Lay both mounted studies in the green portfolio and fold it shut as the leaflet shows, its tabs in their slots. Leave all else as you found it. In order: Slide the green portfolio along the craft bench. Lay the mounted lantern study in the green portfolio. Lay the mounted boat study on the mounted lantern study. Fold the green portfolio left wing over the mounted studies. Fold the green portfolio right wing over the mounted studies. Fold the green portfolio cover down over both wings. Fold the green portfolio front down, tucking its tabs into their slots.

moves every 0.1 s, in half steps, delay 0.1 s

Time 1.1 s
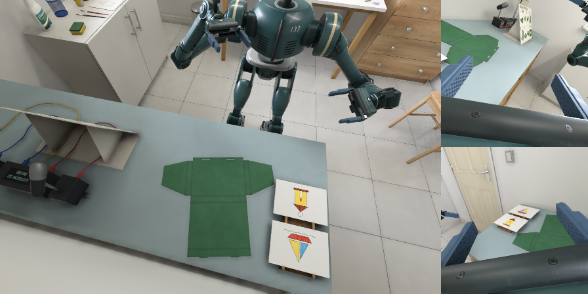C560 R511604410543507410411488457110e449663474 L609644379401507486485482597110e681679448

hold
B501499499
B503495498
B506490496
B510486494
B513482491
B516477489
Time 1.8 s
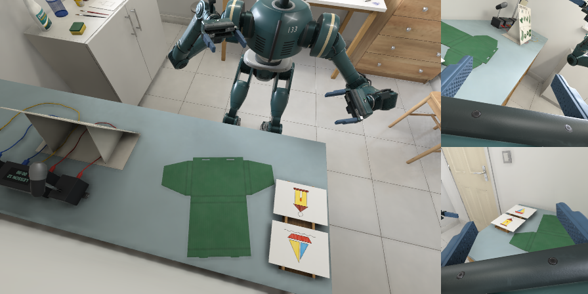C560 R506604409542507409410488458110e445663474 L603644378401507488486482597110e676679446

B518473488
B520470487
B522467485
B523465483
B524463483
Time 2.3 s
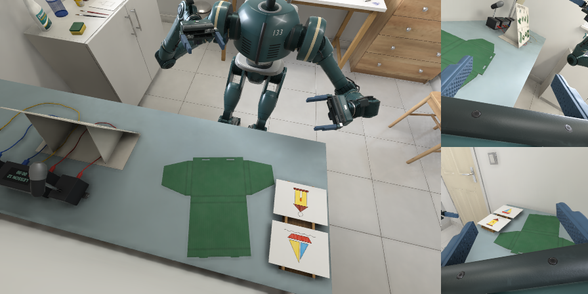C560 R485604406538507408408488462110e427663474 L581644370401507492491482598110e657680435

B525463483
B526462483
B525462482
B525463483
B524464484
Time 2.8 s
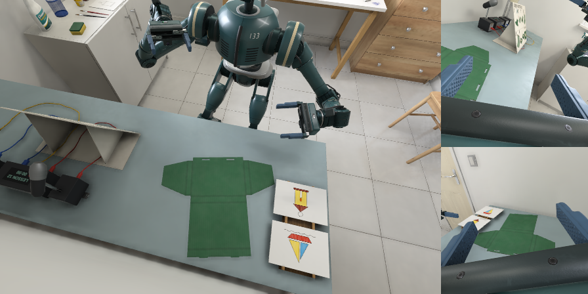C560 R456604404531507405406488468110e402663476 L549644362400507499498482598110e629679421

B523466484
B521469485
B519472487
B516475489
B513480491
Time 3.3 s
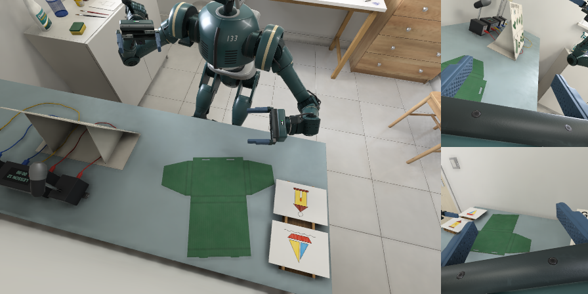C560 R430604404526507404404488473110e381663478 L521644356400507505503482598110e604679411

B511484493
B509488494
B505493496
hold
hold
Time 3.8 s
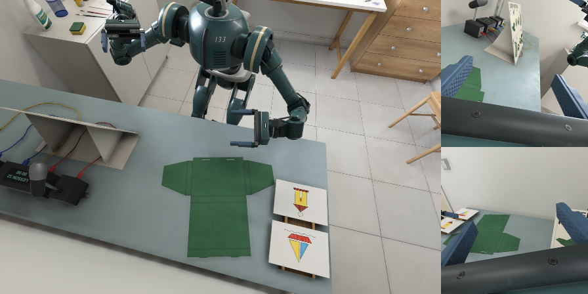C560 R418604404523507403404488476110e371663480 L508644354401507507506482598110e593679407

hold
hold
hold
E510504
E534513
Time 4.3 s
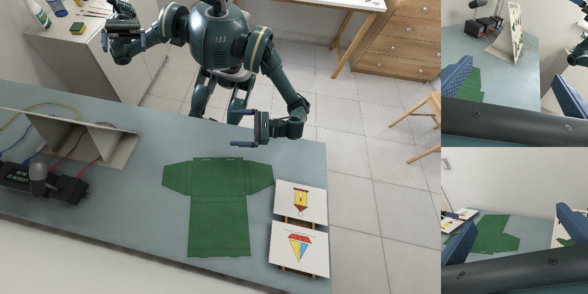C560 R419604404523507403404488476110e371663480 L508644354401507507506482598110e593679407

E567526
E599539
E618546
E622547
E606541
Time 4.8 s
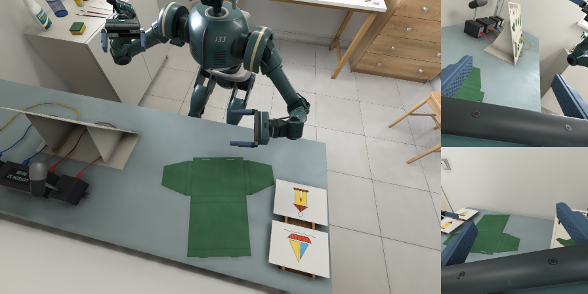C560 R419604404523507403404488476110e371663480 L508644354401507507506482598110e593680407

E575529
hold
hold
hold
hold
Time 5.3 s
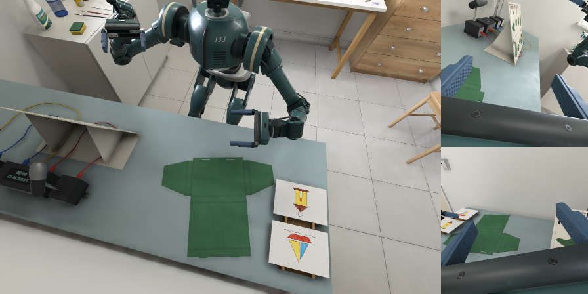C560 R419604404523507403404488476110e371663480 L508644354401507507506482598110e593679407

hold
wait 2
L487504487507492485460
L474512476513482469500
L466524469515476461500
L465538467517472459500
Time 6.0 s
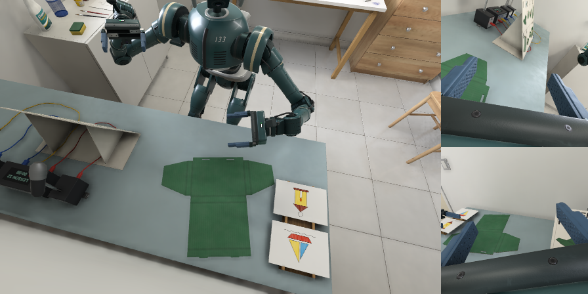C560 R419604404523507403404488476110e371663480 L504646351402522500494476597094e595674405

L467546465517468459500
L471546468517466461500
L476544468515464461500
L480544468513460461500
L484542473513460465500
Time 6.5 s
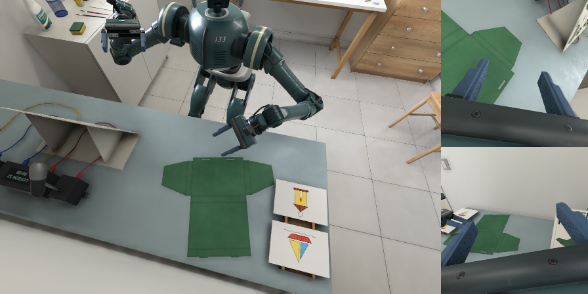C560 R419604404523507403404488476110e371663480 L496658342421557479456471585070e596660395

L486540475511458467500
L492536477511456467500
L495534482509456467500
L501534484507456468500
L505536488504456470500
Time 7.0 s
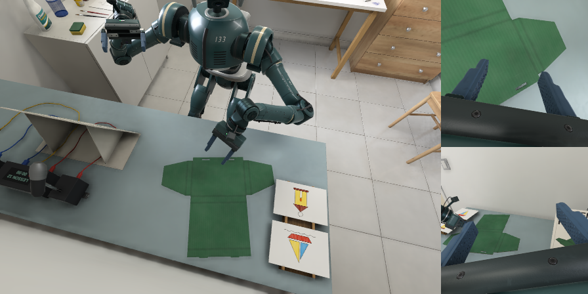C560 R419604404523507403404488476110e371663480 L494669336455580460420484558070e583658384

L513540493504458474500
L516540495502464478500
L512526497501478486500
hold
hold
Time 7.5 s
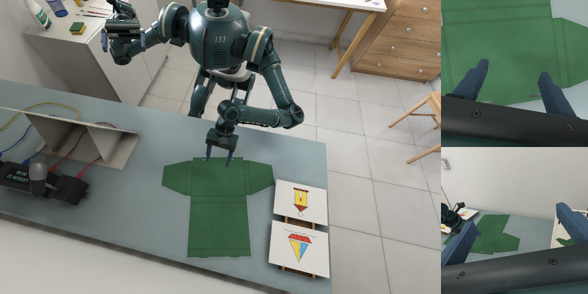C560 R419604404523507403404488476110e371663480 L497677334484587453405500531070e572659379

hold
L500536500
L502570498
L504584500
L502574500
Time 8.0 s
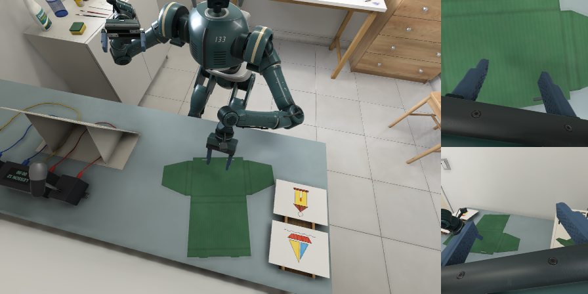C560 R419604404523507403404488476110e371663480 L497687334484587453405500531070e573662381

L502560500
L502548500
L500534500
L500534500
L502536506504500498500
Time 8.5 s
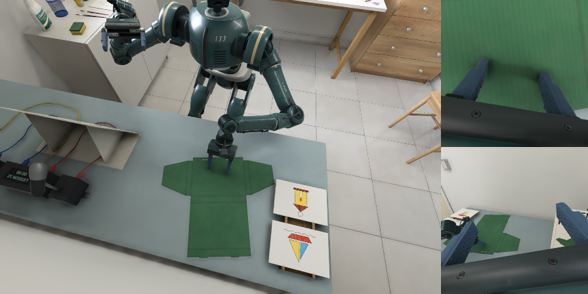C560 R419604405523506403404488476110e371663480 L497696334484586451405500531070e576666384

L503536514
L507536533
L510536553
L513536565
L514536569
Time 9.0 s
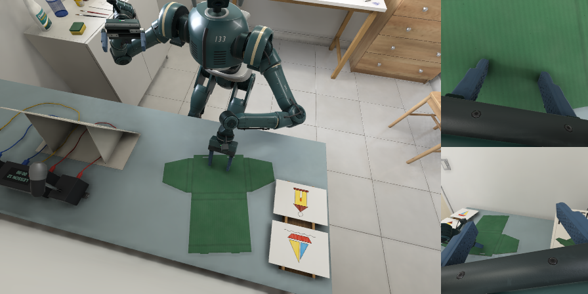C560 R419604405523506403404488476110e371663480 L498696340483584449405500531070e578667385

L512536569
L512536569512500497500
L514536571
L514536569
L511536561512500497500
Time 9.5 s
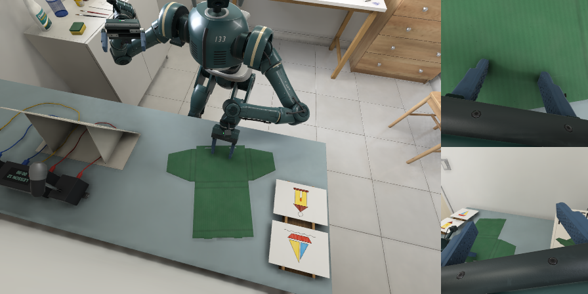C560 R419604404523506403404488476110e371663480 L501696355483583447405500531070e583667388

L508536549
L507536535514500495500
hold
hold
L503536512
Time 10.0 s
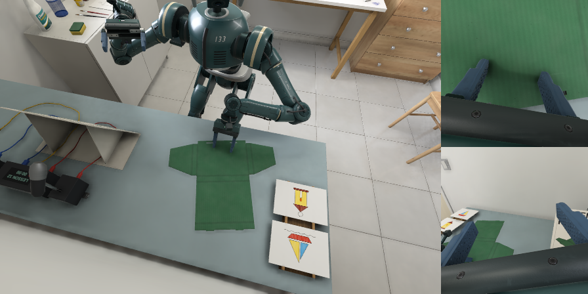C560 R419604405523506403404488476110e371663480 L502696361483584448405500530070e584668390

L503532512
L503516512
L503496510
L504474498
L510454475502500498500
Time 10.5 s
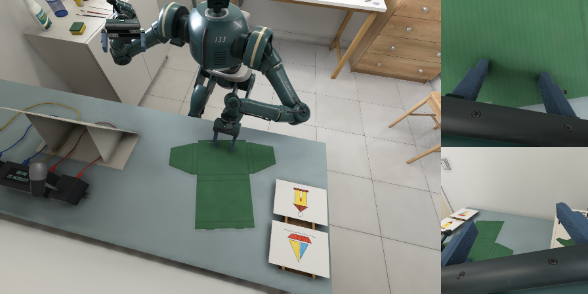C560 R419604404523507403404488476110e371663480 L503696362485586452405500531070e584668389

L531458440499496484500
L551472412496490470540
L564482403494488455500e480456468
L570488407494488447500e481442464
L571486415494488445500e477438466
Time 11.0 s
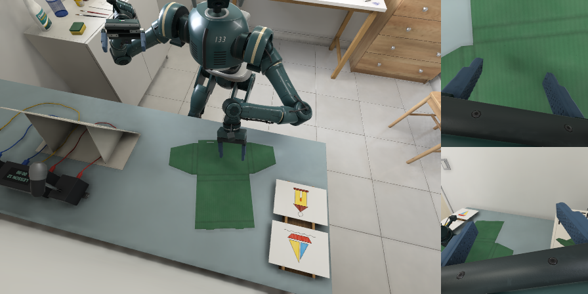C560 R419604404523507403404488476110e371663480 L515687343510585449406526524089e581660384

L564484425494488445500e471438468
L560478431495490443500e468436469
L557472434497492444500e460436471
L553466440497494444500e456440474
L549462444495494443500e454442478
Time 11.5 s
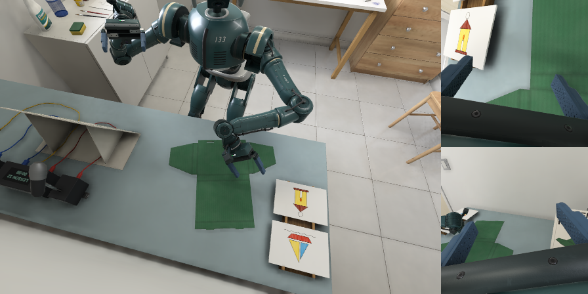C560 R419604404523507403404488476110e371663480 L531682323555566449430570514110e573643375

L544460447495492443500e449444480
L544460451494492445500e447450486
L544468457496492454500e457464490
L541480467497494466500e472474496
L526492482497498482500
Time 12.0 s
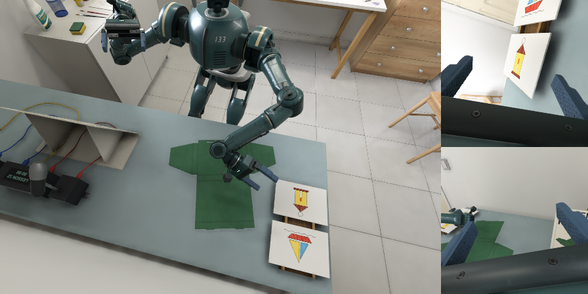C560 R419604404523507403404488476110e371663480 L544672309582530452469595507110e560629371

hold
hold
L500502502500500500500
L504506500
L518526495e500500500
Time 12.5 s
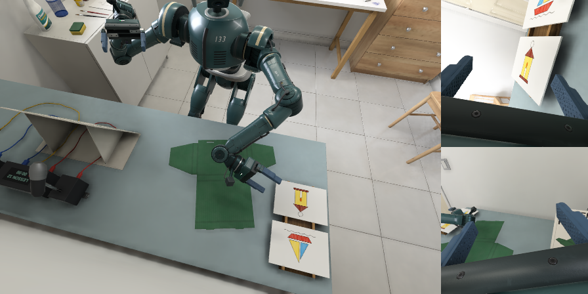C560 R419604404523507403404488476110e371663480 L546672308584525452475597506110e559628370

L535548493500502500500e506504500
L545548492
L547540490
L547524490
L543512491
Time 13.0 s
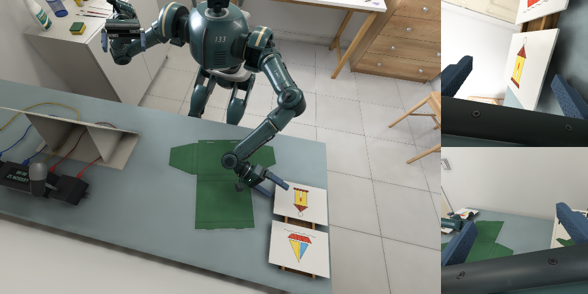C560 R419604404523507403404488476110e371663480 L557682306584525452475597506110e562630371

L537504493
L527500494500500500460
L514500497500500500460
L502500498500500500460
L498500500500500500460
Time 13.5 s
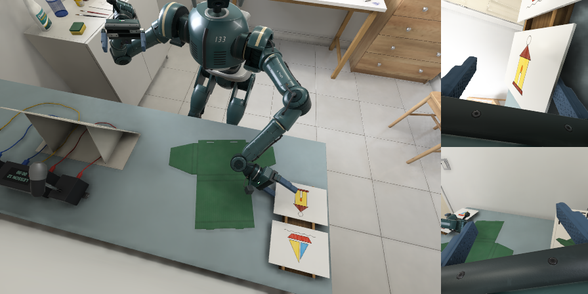C560 R419604404523507403404488476110e371663480 L564683305584525452475597506095e567630372

L498500500500500500460
L500500500500500500460
L500500500500500500460
L500500500500500500460
L500500500500500500460
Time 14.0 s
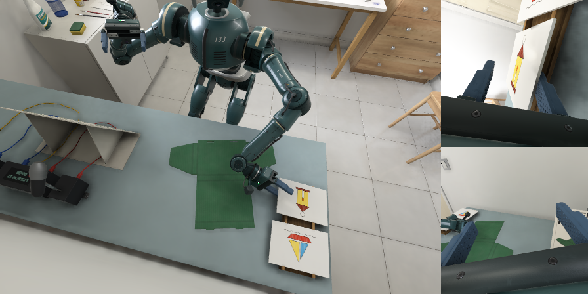C560 R419604404523507403404488476110e371663480 L564683304584525452475597506050e567630372

L500500500500500500460
L500500500500500500463
hold
hold
hold
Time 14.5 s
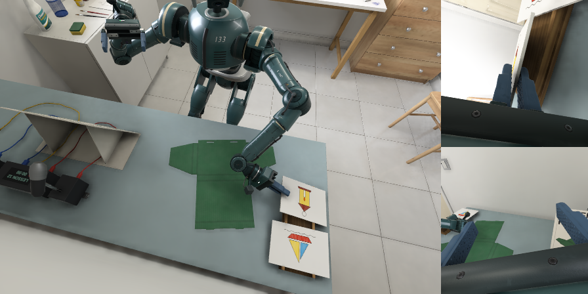C560 R419604404523507403404488476110e371663480 L564683304584525452475597506006e567630372

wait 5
L498498502
hold
L498500500
L498500500
L496500500
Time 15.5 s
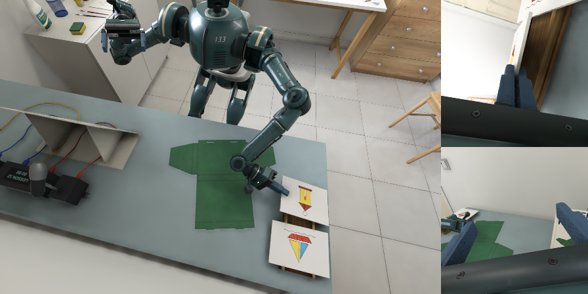C560 R419604404523507403404488476110e371663480 L563683305584525452474596506003e567630372

hold
L498500502
hold
hold
hold
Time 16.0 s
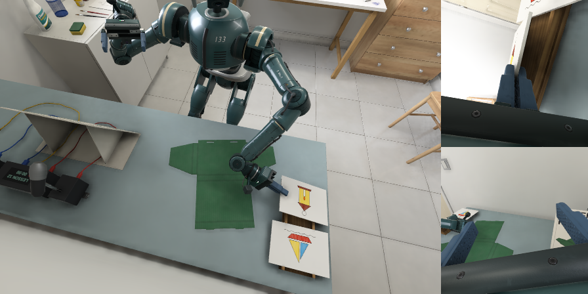C560 R419604404523507403404488476110e371663480 L563683305584525452474596506003e566630372

L492482501
L481462507
L463448515500502500500
L444446522500504502500
L414452521499514508500
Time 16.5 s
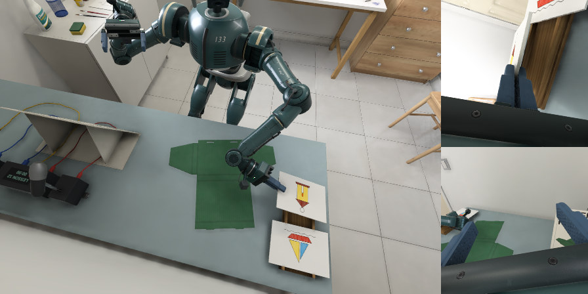C560 R419604404523507403404488476110e371663480 L557675307583526451474596507003e566627372

L392462517501526512500
L380470518501532516500
L378478524503530518500
L375484532505524518500e446468496
L380488543505514516500e428464496
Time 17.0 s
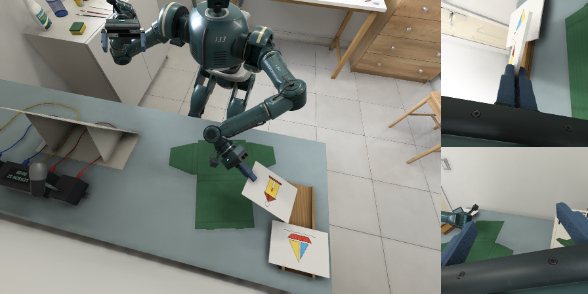C560 R419604404523507403404488476110e371663480 L527666313565537434464592515003e560621371

L389488559507500515500e414460501
L402492572509484513500e399460508
L417494582509468511500e388462517
L429496589507456509500e386470525
L443500590505450506500e389472533
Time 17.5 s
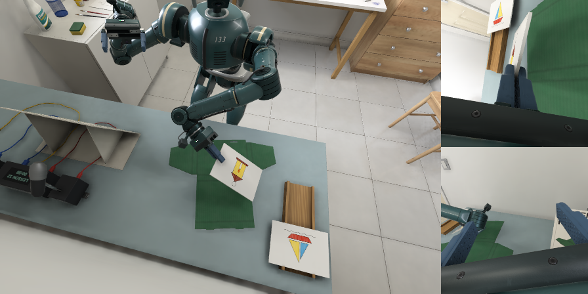C560 R419604404523507403404488476110e371663480 L500664331568549445451586515003e535611373

L453508583506450504500e401476538
L465516565504460502500e423490532
L474524546504472502500e448506520
L486518525502486500500e471510510
L495508508e492504503
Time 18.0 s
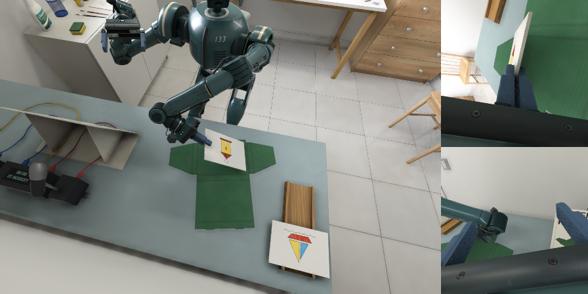C560 R419604404523507403404488476110e371663480 L490667349581553474445584499003e512607381

hold
hold
hold
hold
L508516501
L516530499500502500500
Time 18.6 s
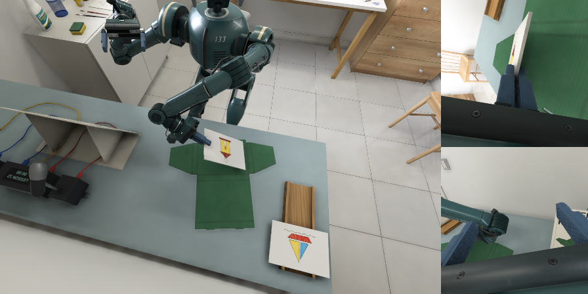C560 R419604404523507403404488476110e371663480 L490667349581552474446584499003e511608381

L514532499
L506522500500502500512
L502512500
L502504500500500500522
L496508500
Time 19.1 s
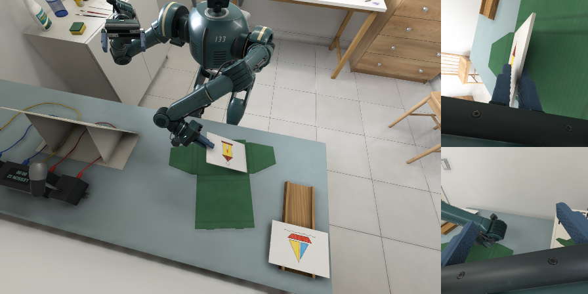C560 R419604404523507403404488476110e371663480 L492674349581552473446584499015e512610380

L490518499500500500519
L488528499
L488532499500500500513
L488538499
L488546501
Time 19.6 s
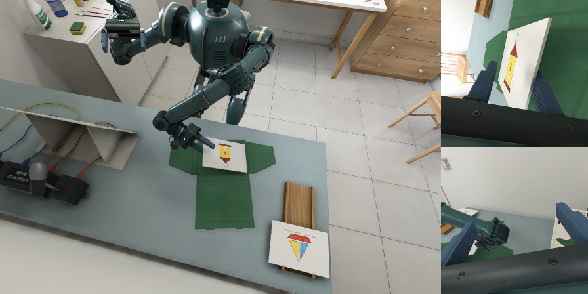C560 R419604404523507403404488476110e371663480 L490679349581552473446584499051e510614380

L490546501
L492542499
L494526500
L498510500
hold
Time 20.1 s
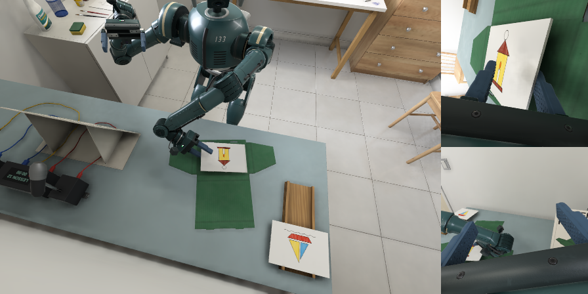C560 R419604404523507403404488476110e371663480 L488690349581552473446584499051e505622380

hold
hold
hold
L488498501
L476498500
L470500500
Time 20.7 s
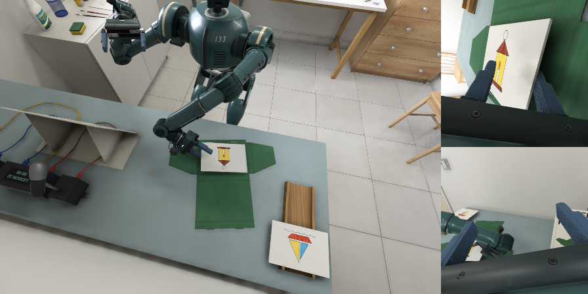C560 R419604404523507403404488476110e371663480 L487690349581552473446584499051e505623381

L468500499
L464496501
L462486499502502500500
L473474488504504504500
L490464473507508509500
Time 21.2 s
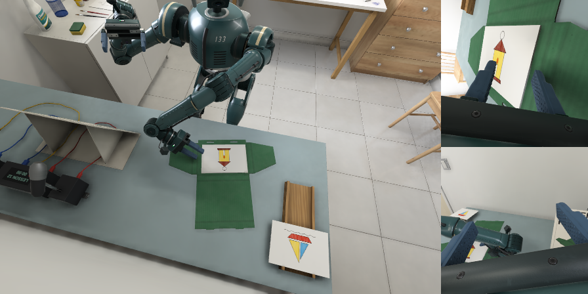C560 R419604404523507403404488476110e371663480 L478688349581552473446584500051e497627385

L518466445511514513500
L540478421515520517540
L558488402513522517540
L566496401509522515540
L574496400503520508540
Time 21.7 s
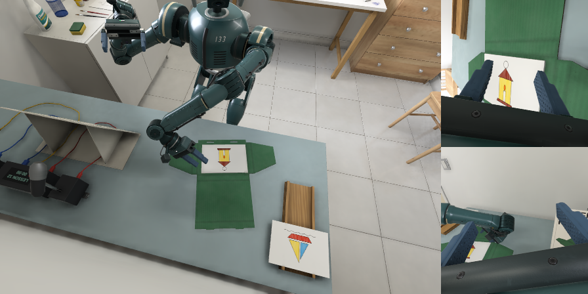C560 R419604404523507403404488476110e371663480 L484682332570565469437576516063e509618379

L578496400498518504538e573504472
L580494402494516498500e570522474
L584490402491516491500e564528477
L586486405485514487500e551524484
L588482407482512480500e543524491
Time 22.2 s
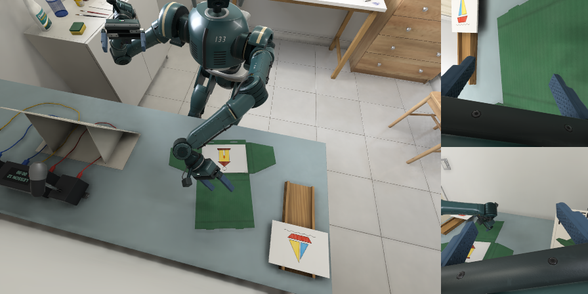C560 R419604404523507403404488476110e371663480 L505680306563565457440575526108e527620372

L590478407478512476500e539532491
L589474411476512472500e529530492
L585476421474510472500e523532494
L576478432476510472500e518530495
L562484449480508474500e512526497
